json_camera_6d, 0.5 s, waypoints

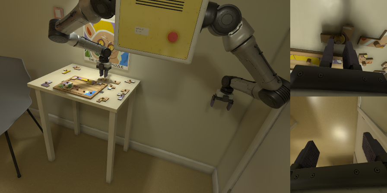R 485 61 1124, -14 86 49, 97 22 -11, 94. L -307 -162 1286, -14 86 48, 95 25 -18, 22. Base. Camera 1340, 14 -86 -49
{"right": {"position": [0.485, 0.061, 1.124], "rotation": [0.206, -0.458, 0.865, 0.969, 0.221, -0.113], "gripper": 0.094}, "left": {"position": [-0.307, -0.162, 1.286], "rotation": [0.280, -0.435, 0.856, 0.950, 0.255, -0.181], "gripper": 0.022}, "base": [0.000, 0.000, 0.000]}

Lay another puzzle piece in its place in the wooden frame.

{"right": {"position": [0.484, 0.061, 1.124], "rotation": [0.206, -0.458, 0.865, 0.969, 0.222, -0.113], "gripper": 0.094}, "left": {"position": [-0.311, -0.139, 1.300], "rotation": [0.279, -0.436, 0.856, 0.950, 0.255, -0.180], "gripper": 0.022}, "base": [0.000, 0.000, 0.000]}
